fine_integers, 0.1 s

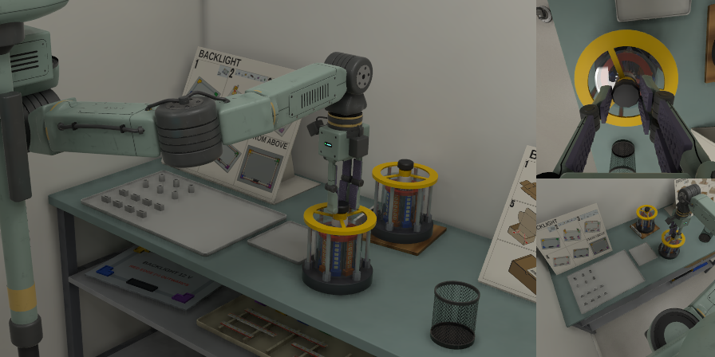R 646 -384 166, -1 -1 -100, 100 -9 -1, 32. Camera -604 -1301 827, 70 61 -37, 67 -75 2
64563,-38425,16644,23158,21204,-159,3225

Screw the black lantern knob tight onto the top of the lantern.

64567,-38440,16645,23887,20384,-160,2283
